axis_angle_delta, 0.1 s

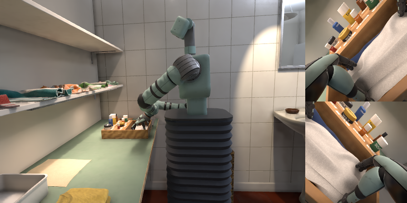R 381 -345 32, 5 0 -100, 100 5 5, 81, tips 13 -7 104, 18 86 105, 3 86 105. L 371 -157 32, 5 1 -100, -100 -5 -5, 80, tips 13 7 104, 18 -86 105, 3 -86 105. Base. Camera 70 1153 438, 14 -98 -14, -99 -14 -4

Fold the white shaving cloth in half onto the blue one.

right position: 0.0 0.0 0.2; thumb: 0.0 0.0 0.0; index: 0.0 0.0 0.0; middle: 0.0 0.0 0.0
left position: 0.0 -0.1 0.2; gripper: 8.0; thumb: 0.0 0.0 0.0; index: 0.0 0.0 0.0; middle: 0.0 0.0 0.0
